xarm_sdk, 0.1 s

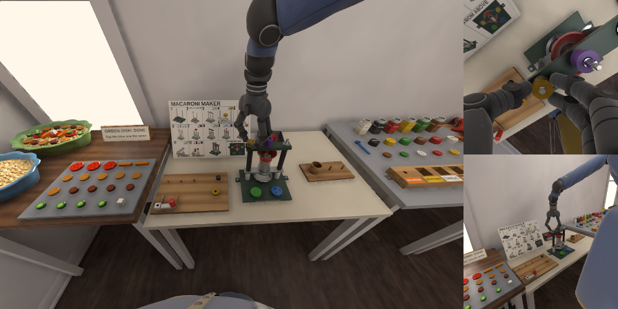R 613 3 238, 0 1 -100, -49 -87 -1, 22, tips 0 -23 176, 15 22 177, -15 21 178. Head 8 42. Camera 138 8 587, 74 10 -67, 14 -99 0
arm.set_servo_cartesian([613.2, 2.8, 237.6, -179.6, 0.0, -29.0])
arm.set_gripper_position(125)
arm.move_thumb(0.0, -23.4, 175.7)
arm.move_index(15.2, 21.8, 177.5)
arm.move_middle(-15.2, 21.3, 177.7)
head.move(7.9, 41.8)

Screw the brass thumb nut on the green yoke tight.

arm.set_servo_cartesian([613.1, 2.8, 237.5, -179.6, 0.1, -35.0])
arm.set_gripper_position(41)
arm.move_thumb(0.0, -14.2, 173.2)
arm.move_index(15.2, 16.2, 176.1)
arm.move_middle(-15.2, 14.8, 175.9)
